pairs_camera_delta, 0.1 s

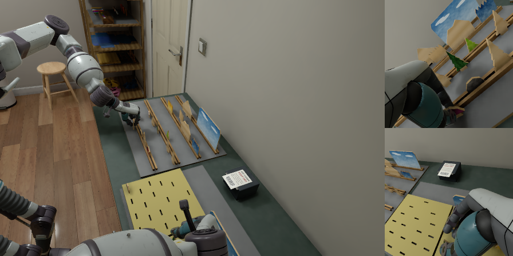R -31 296 675, -63 34 70, 74 -1 67, 19, tips 21 38 153, 30 78 154, 6 78 154. L -336 -27 1316, -5 64 77, -93 25 -26, 0, tips 21 -47 153, 25 -68 154, 9 -54 86. Base. Camera 881, 9 -78 -62

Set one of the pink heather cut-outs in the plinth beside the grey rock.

R: position x=+0 y=+0 z=+0 grip=-1 thumb thumb_x=+0 thumb_y=+0 thumb_z=+1 index index_x=+0 index_y=+0 index_z=+0 middle middle_x=+0 middle_y=+0 middle_z=+1 | L: position x=+6 y=-21 z=-24 thumb thumb_x=+1 thumb_y=-8 thumb_z=-2 index index_x=+1 index_y=+8 index_z=-3 middle middle_x=+0 middle_y=+0 middle_z=-3 | base forward=+0 left=+0 turn_left=+0.0
